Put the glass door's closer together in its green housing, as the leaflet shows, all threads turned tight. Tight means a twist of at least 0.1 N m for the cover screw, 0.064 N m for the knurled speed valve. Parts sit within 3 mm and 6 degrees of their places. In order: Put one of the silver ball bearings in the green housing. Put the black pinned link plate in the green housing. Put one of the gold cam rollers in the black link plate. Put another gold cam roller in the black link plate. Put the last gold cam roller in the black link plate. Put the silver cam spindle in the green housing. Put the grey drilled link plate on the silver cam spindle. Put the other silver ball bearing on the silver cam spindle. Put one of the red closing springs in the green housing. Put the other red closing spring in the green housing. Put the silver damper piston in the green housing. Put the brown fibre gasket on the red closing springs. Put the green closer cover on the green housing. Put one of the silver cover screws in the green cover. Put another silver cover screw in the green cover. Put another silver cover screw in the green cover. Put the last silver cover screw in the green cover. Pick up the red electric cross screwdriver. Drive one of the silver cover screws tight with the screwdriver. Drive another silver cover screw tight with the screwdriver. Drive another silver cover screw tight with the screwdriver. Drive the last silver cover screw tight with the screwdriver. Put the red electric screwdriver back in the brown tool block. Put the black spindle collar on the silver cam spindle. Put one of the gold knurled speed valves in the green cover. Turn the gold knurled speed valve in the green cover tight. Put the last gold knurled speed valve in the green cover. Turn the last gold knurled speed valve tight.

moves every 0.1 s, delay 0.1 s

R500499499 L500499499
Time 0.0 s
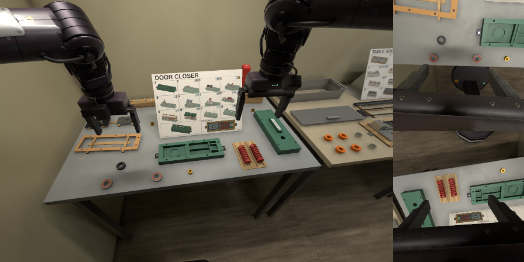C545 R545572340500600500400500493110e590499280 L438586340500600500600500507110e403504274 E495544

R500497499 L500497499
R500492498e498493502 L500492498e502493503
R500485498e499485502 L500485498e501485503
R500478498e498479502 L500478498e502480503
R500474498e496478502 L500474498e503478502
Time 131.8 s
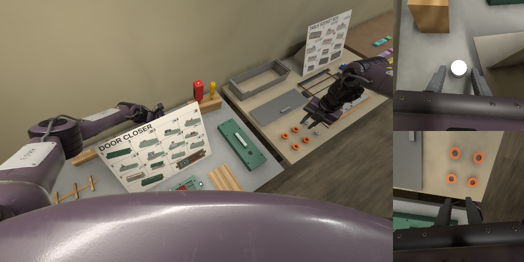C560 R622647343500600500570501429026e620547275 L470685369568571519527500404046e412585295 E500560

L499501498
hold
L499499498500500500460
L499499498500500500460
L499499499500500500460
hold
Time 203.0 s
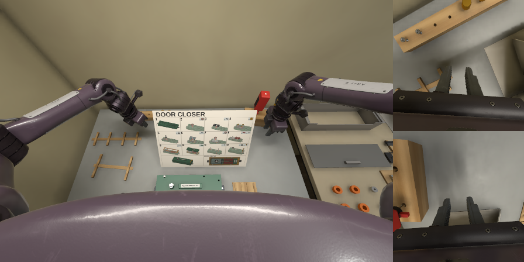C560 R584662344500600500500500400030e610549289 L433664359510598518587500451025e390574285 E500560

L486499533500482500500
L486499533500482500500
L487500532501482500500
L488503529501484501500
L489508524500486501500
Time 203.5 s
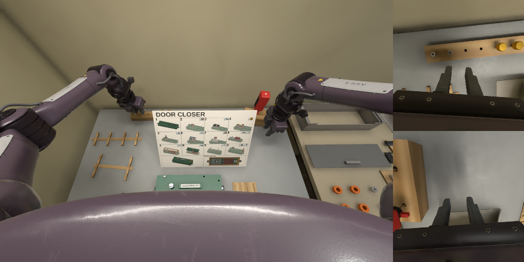C560 R584662344500600500500500400030e610549288 L425664378504598520599499485025e402574295 E500560

L493515515500491500500
L497520505501496500500
L498513500
hold
L499499497
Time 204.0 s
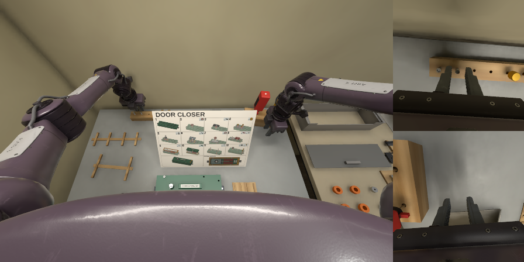C560 R584662343500600500500500400030e610549288 L422672386500598521600500500025e416576301 E500560

hold
L500500497
L501505496
L500510495500499501500
L500511495
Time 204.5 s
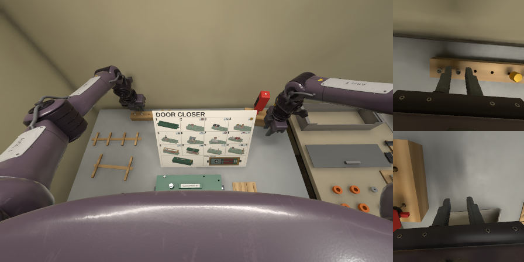C560 R584662344500600500500500400030e610549288 L422673386500598521600500500025e417576302 E500560

L500508496500500500500
hold
L500499497
hold
hold
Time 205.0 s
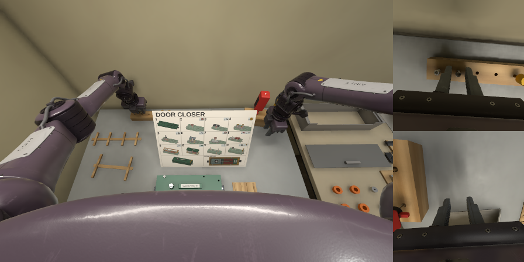C560 R584662343500600500500500400030e610549288 L422678385500598521600500500025e421578302 E500560

L500498496500500500475
hold
hold
hold
hold
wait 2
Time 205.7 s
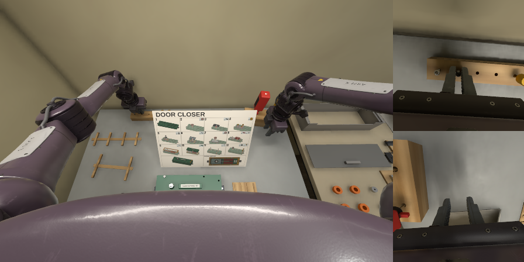C560 R584662343500600500500500400030e610549288 L422678385500598520600500500010e421578303 E500560

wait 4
L500491496
L500484496
L500478497
L500476496
L501473490500501500500
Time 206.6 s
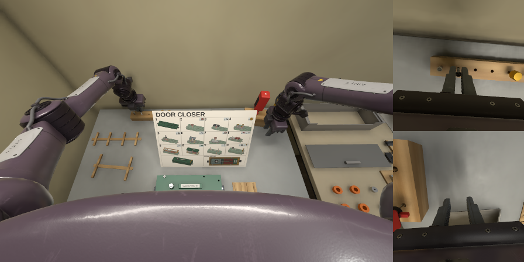C560 R584662343500600500500500400030e610549288 L422671385499598521600501500010e415576301 E500560

L503473482500503500500
L505480468500506499500e466495480
L508488455500509499500
L511493449499510500500
L513494449499510500500
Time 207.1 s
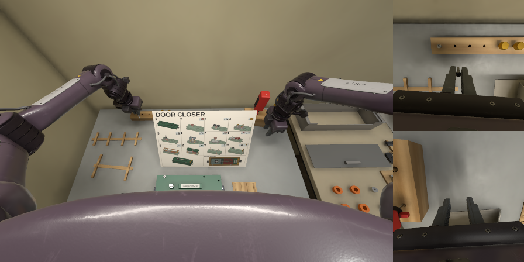C560 R584662343500600500500500400030e610549288 L425660369501598521599501490010e396573290 E500560

L516495451500511499500
L519495452500511499500
L521494453499511500500
L524494454499512500500
L526494455499512500500e492495491
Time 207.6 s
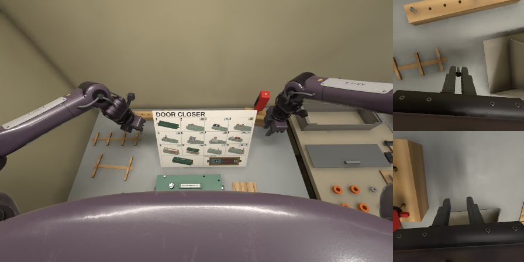C560 R584662344500600500500500400030e610549289 L434657343506598520595501469010e383572276 E500560

L529494456500512500500
L531494459500512500500
L534494461499512500500
L537495464499512500500
L539497466500512500500
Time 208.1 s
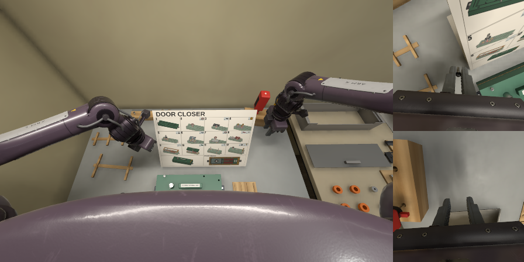C560 R584662344500600500500500400030e610549289 L451653321510598518586501448010e380571272 E500560

L541498469500512499500
L543499471500512499500e522514521
L545499474499511500500e528508532
L547499477500511500500e535500540
L547499480500511500500e540493543
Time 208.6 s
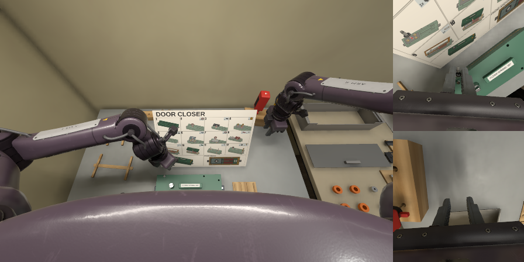C560 R584662344500600500500500400030e610549289 L475653305514598515572500430010e391578283 E500560

L547499481499511500500e546489543
L548499483499511500500e552484541
L548500486500510500500e555483535
L543504489500509500500e549492522
L535509491500507500500e538504510
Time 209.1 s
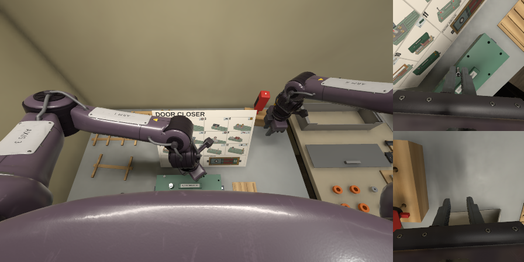C560 R584662344500600500500500400030e610549289 L502653296516598511556501417010e417571305 E500560

L522515494500505499500
L509519497
L501513499
hold
hold
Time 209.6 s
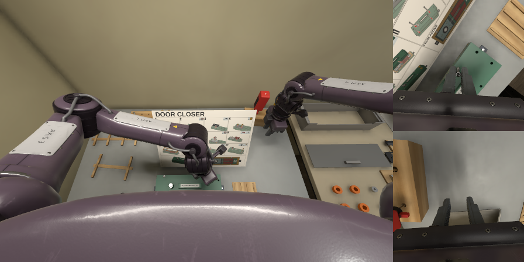C560 R584662344500600500500500400030e610549289 L510661294517598510551500414010e428575306 E500560

hold
hold
hold
L497501499501500500500
L495503500
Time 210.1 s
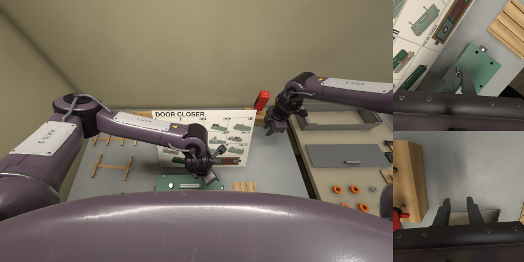C560 R584662344500600500500500400030e609549289 L510661294517598510551500414010e428575306 E500560

L495503500
L496503500
L497504499
L498504499
L499504499
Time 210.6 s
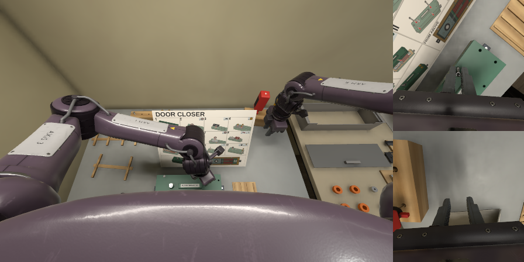C560 R584662344500600500500500400030e610549289 L508663294517598511551501414010e427576306 E500560

L500503499
L499502499
L499500499
hold
hold
hold
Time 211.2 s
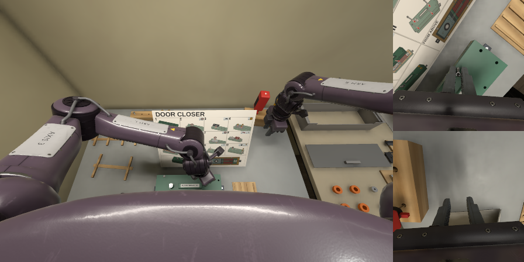C560 R584662344500600500500500400030e609549289 L508665295517598511551501414010e427577305 E500560

hold
hold
L498499499
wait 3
L499511499
L499522499
L499522498
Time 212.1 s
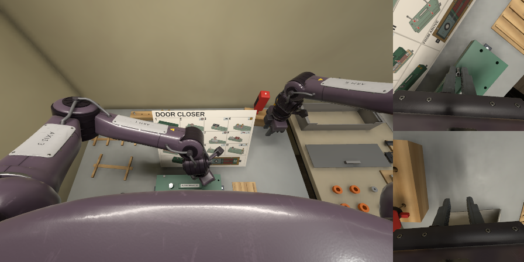C560 R584662344500600500500500400030e609549289 L508666295517598511551501414010e427578305 E500560

L499516499e502504498
L499508499
L499502498
hold
hold
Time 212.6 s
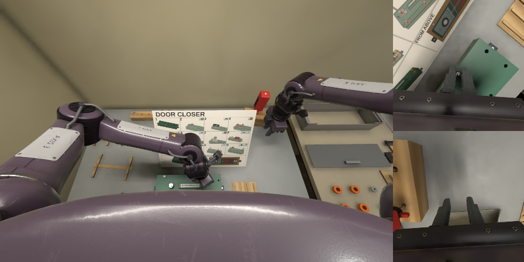C560 R584662344500600500500500400030e610549289 L508674295517598511551501414010e427580304 E500560

L499501498500500500510
L499501498500500500508
hold
hold
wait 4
L496488499
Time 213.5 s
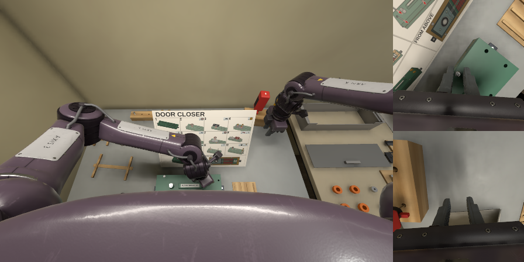C560 R584662344500600500500500400030e610549289 L508674295517598511551501414018e427580304 E500560

L491477500500498500507
L477478503500495500500
L462486505500493500500
L452493508500491500500e455485489
L447497511500490500500e452483483
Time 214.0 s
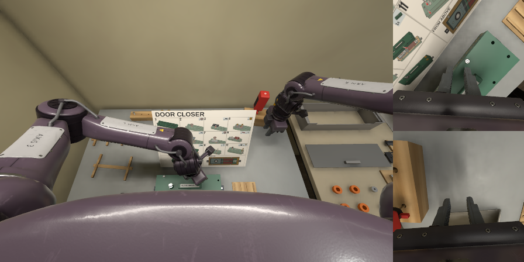C560 R584662344500600500500500400030e609549289 L498666296516598512557501418025e416576302 E500560

L446498514500490500500e452483477
L448498515500489500500e455483474
L450498518501489500500e461483473
L451499521500489500500e466483473
L451499524500488500500e471485473
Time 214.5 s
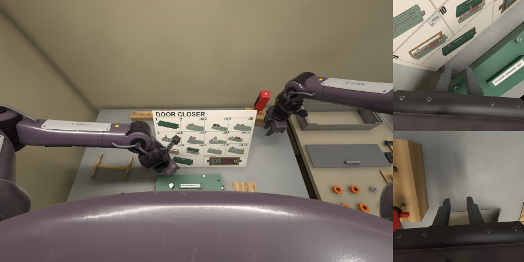C560 R584662344500600500500500400030e610549289 L471664305514598516572501431025e392566290 E500560

L453499527500488500500e478487477
L455499530500488500500e484489482
L457499534500488500500e489492487
L459499536500488500500e494494493
L462499537500487500500e499495500
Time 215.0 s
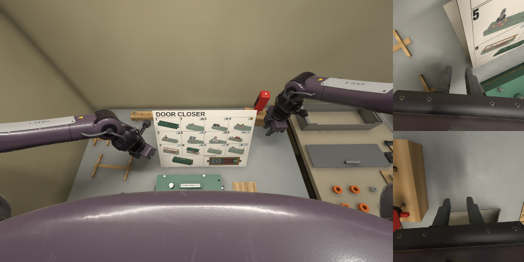C560 R584662344500600500500500400030e610549289 L445664322510598518586500449025e380560278 E500560

L465498540501487500500e503496506
L468498543501488500500
L471499544500489500500
L473499546500489500500
L476498548500488501500
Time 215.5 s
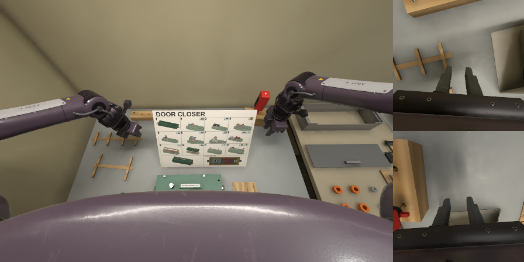C560 R584662344500600500500500400030e610549289 L426664345506598520596500471025e381558280 E500560

L479498548500489501500
L482498549501489500500
L484499548501489500500e535506533
L487503546501491500500
L490507540501492501500
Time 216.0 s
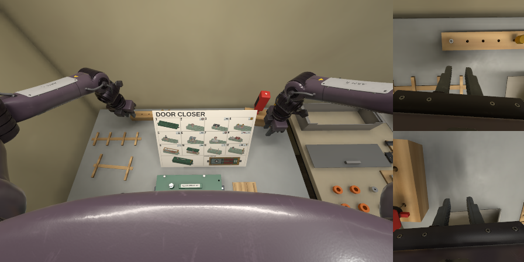C560 R584662344500600500500500400030e610549288 L415664372502598520600500492025e395561294 E500560

L494516524500495501500e547514523
L498520510501498501500e536514515
L499512502
L499503498
hold
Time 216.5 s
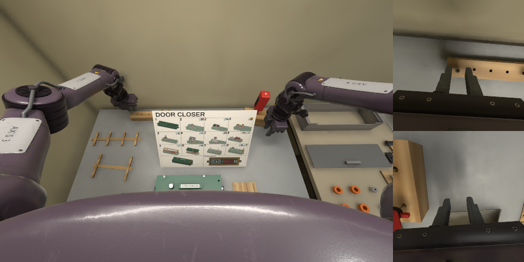C560 R584662343500600500500500400030e610548288 L412671385500598521600500500025e412567303 E500560

hold
L500500497
hold
L501499496
hold
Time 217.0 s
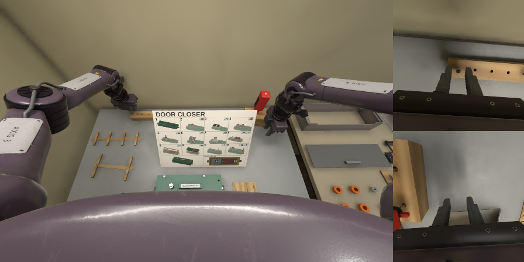C560 R584662343500600500500500400030e610549288 L412672385500598521600500500025e413567304 E500560

hold
L500499497
hold
hold
L499505498
L499511497500500499500
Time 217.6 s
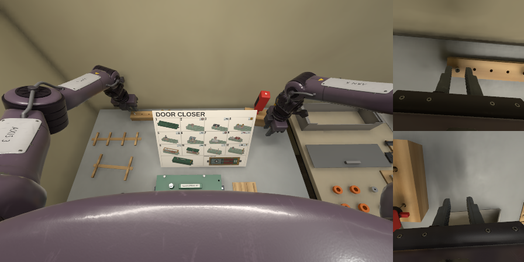C560 R584662343500600500500500400030e610549288 L412672385500598521600501500025e412567303 E500560

L500512497
L500509498500500500500
hold
L500500496
L499498496
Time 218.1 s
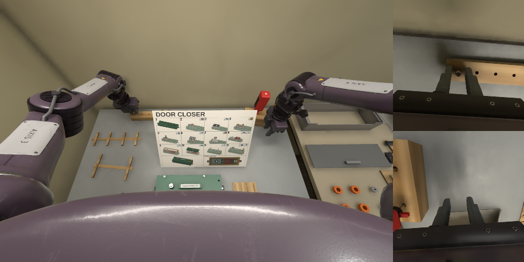C560 R584662343500600500500500400030e610549288 L412677385500598521600500500025e419572304 E500560

hold
hold
L500498496500500500475
hold
hold
hold
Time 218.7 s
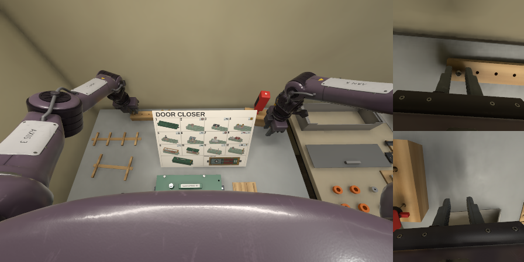C560 R584662343500600500500500400030e610549288 L412677385500598521600500500025e418572304 E500560

hold
hold
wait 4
L501497496
hold
hold
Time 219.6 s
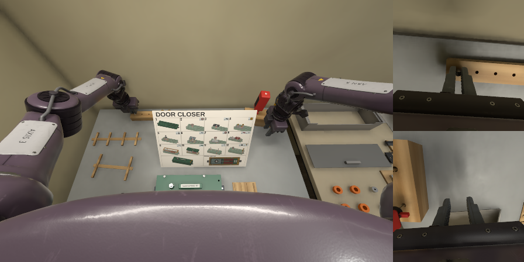C560 R584662343500600500500500400030e610549288 L412677385500598521600500500010e418572304 E500560

L500498496
hold
L500497497
L500491497
L500483496
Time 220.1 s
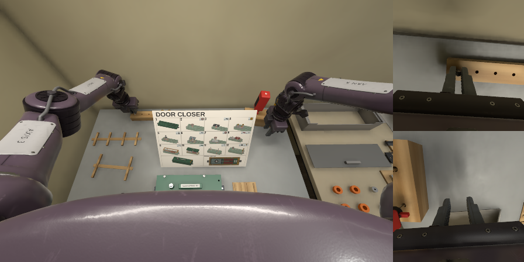C560 R584662343500600500500500400030e610549288 L412676385500598521600500500010e417571304 E500560

L500478496
L500475495
L501473489500503500500
L503473480500506500500
L507481466500511500500
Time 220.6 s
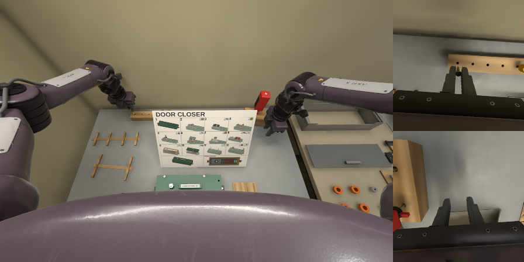C560 R584662343500600500500500400030e610549288 L413664382500598521600500497010e405563301 E500560

L511490454499516500500e466485475
L515495449499519499500e471488476
L518496450500519499500e476492477
L520497452500519500500
L522497455499519500500
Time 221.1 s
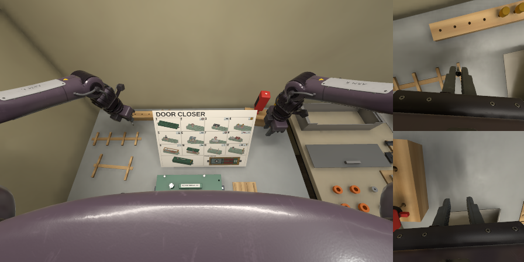C560 R584662344500600500500500400030e610549288 L420659358507598520594500466010e386555287 E500560

L523497457499519499500
L525497458500519499500
L527497459500519500500
L528497460499519500500e497497496
L529497462499519500500e500498500
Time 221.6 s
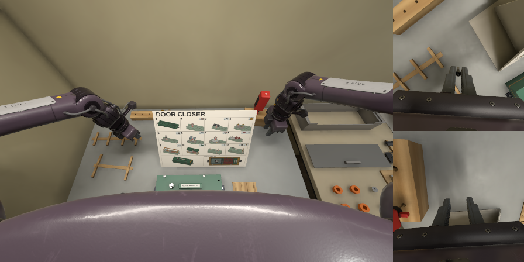C560 R584662344500600500500500400030e610549289 L433657335514598516575500434010e378553277 E500560

L531497464500519500500e502499503
L532497465500519500500
L534496466500519500500
L535496466500519500500
L536497467500519500500
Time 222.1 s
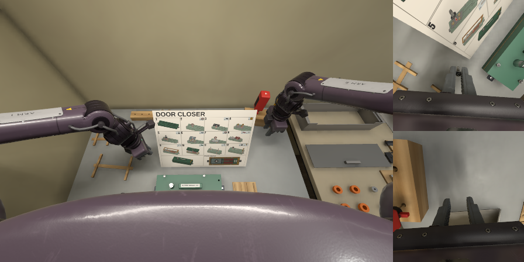C560 R584662344500600500500500400030e610549289 L451656315518598510547500412010e379553278 E500560

L537497469500519499500
L537496470499519499500
L538496470499519500500e524504529
L539497470500519500500e530503532
L539497472500518500500
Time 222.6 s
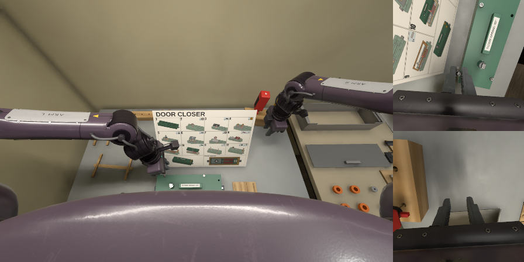C560 R584662344500600500500500400030e610549289 L472654298521598502511499401010e388556289 E500560

L539496472500518500500
L540496472500519500500
L541497472500519500500
L541497473500519500500
L540497474500518499500e552505518
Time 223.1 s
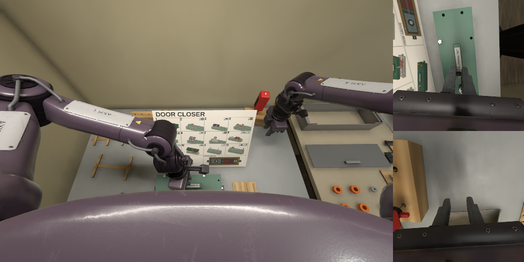C560 R584662344500600500500500400030e610549289 L494653283520598494475499403010e410561305 E500560

L536500476500517499500
L529506479500514500500
L518515486500509500500
L507520493500504499500
L501513497
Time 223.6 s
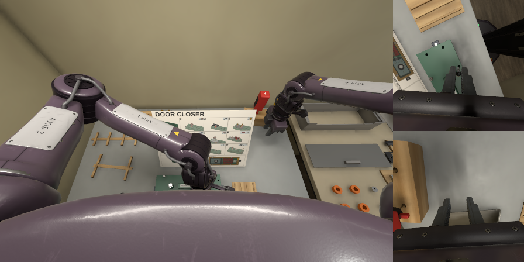C560 R584662344500600500500500400030e609549289 L509657273518598489452499412010e433565311 E500560

L498504499
hold
hold
hold
hold
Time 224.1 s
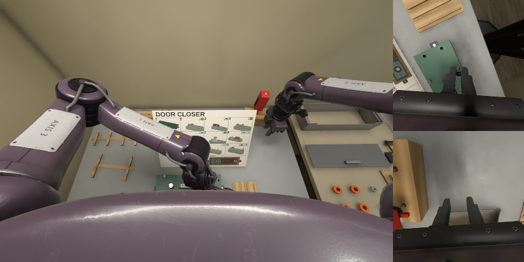C560 R584662344500600500500500400030e610549289 L510659272518598489452500413010e434568310 E500560

L499500500
L499500501
L498500501
hold
hold
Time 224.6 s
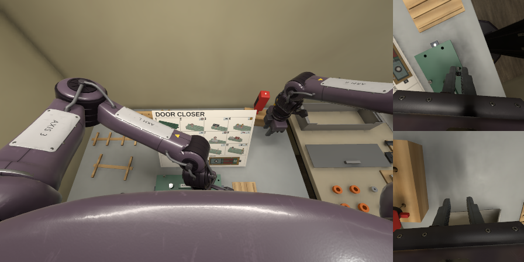C560 R584662344500600500500500400030e609549289 L510660273518598489452500413010e433568310 E500560

hold
L498502498501501500500
L495504498
L494505498
L495505498
L496505499
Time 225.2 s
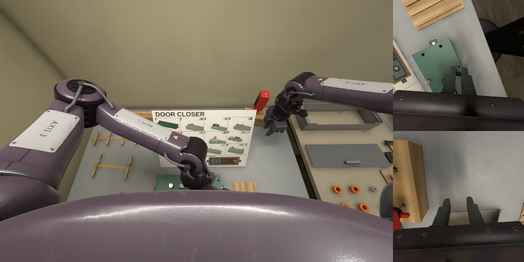C560 R584662344500600500500500400030e609549289 L508661273518598490451500413010e432568310 E500560

L498504499
L499504499
L500504499
hold
L499500499
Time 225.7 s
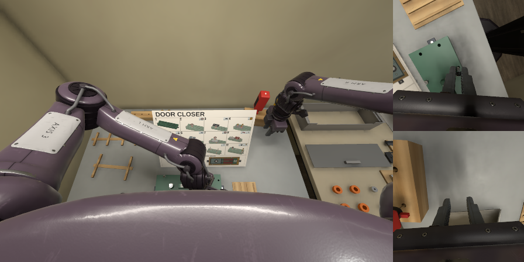C560 R584662344500600500500500400030e609549289 L508664273518598490451500413010e432570309 E500560

hold
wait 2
L499511499
L499522499
L499522499501500500500e504509497
L499516499
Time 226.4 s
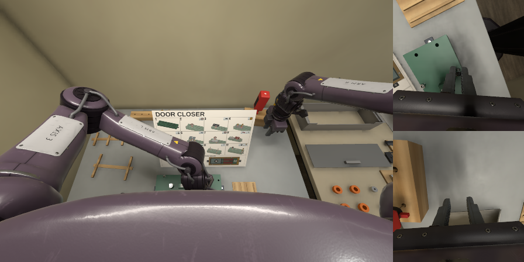C560 R584662344500600500500500400030e609549289 L508670273518598490451500413010e432573308 E500560

L499508499
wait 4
L498500500
hold
hold
L497500500500500500510
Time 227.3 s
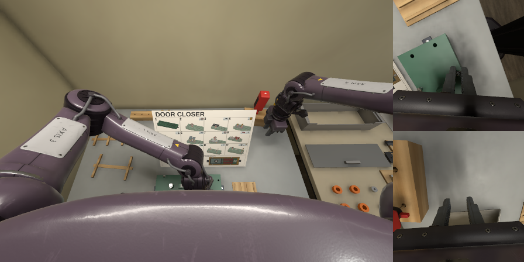C560 R584662344500600500500500400030e609549289 L508674273518598490451501413010e433574308 E500560

L497500500500500500508
hold
hold
hold
L499499499
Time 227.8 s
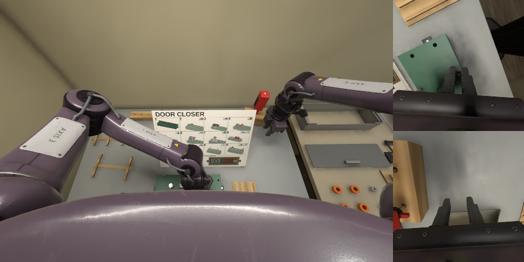C560 R584662344500600500500500400030e609549289 L507674273518598490451501413018e432574308 E500560

hold
hold
hold
hold
hold
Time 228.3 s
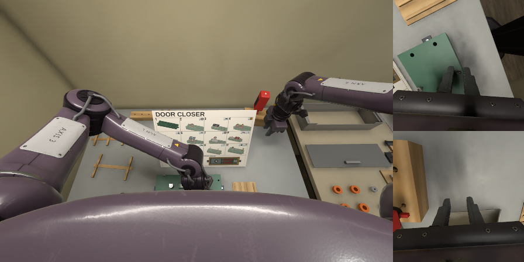C560 R584662344500600500500500400030e609549289 L507674273518598490451501413018e433574308 E500560

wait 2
R499487504500501501532 L496488500500499500500
R498474509500501502500 L492477501500497501500
R496464515500501503500 L479478504501494501500
R495458519500502503500 L465485507501490501500
R494454522500502504500 L455489509501487501500e455483492
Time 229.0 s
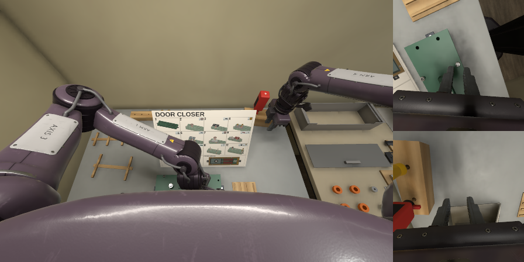C560 R583653348497600500499500400038e609545288 L503666274518598492455500411018e427570308 E500560

R494455522500502504500 L449493509501485502500e452482487
R495457524500502504500 L448495508500485503500
R495459528500503505500 L449496507500485502500
R494467533500503506500 L448498506501484502500
R493476537501504507500 L447499504500484503500
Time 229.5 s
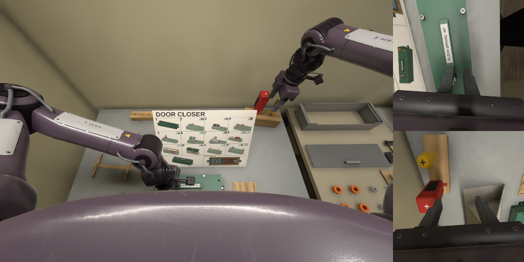C560 R582629362488599500494500400062e606537292 L477662280516599497481500402018e400561299 E500560

R493488532501503506500 L447499502500484503500e454491451
R496499523500502504500 L448500501500484502500e455494440
R498511511 L447500498500484502500e463491437
R499518502 L446500496500484503500e472487440
R500513498501500500500 L448499494500484503500
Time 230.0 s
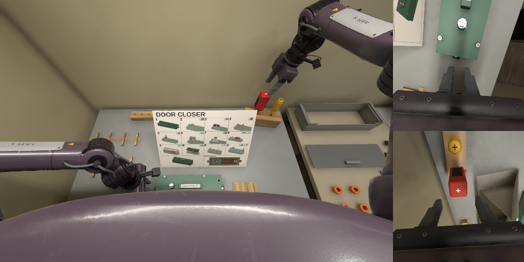C560 R580625377479598501490499401062e592539302 L448662281512599502513500401018e375556268 E500560

L449499494499484503500
L448499493499484503500
L448499491499484502500
L448500489499484502500
L449500488499484502500e505491458
